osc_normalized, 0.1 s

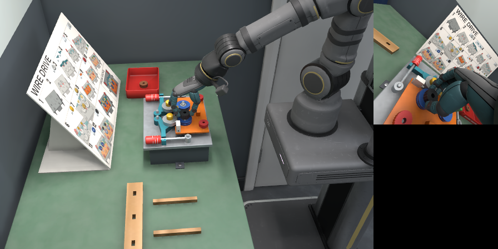R 447 44 940, 0 1 -100, 98 -21 0, 21, tips 11 23 104, 20 56 105, 4 56 105. Base. Camera 507 832 1583, -6 -75 -66, -100 8 0

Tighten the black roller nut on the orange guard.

[-0.006, 0.002, -0.003, 0.000, -0.003, -0.337, 0.85, 0.008, -0.001, -0.002, 0.000, 0.000, 0.000, 0.000, 0.000, 0.000, 0.000, 0.000, 0.000]
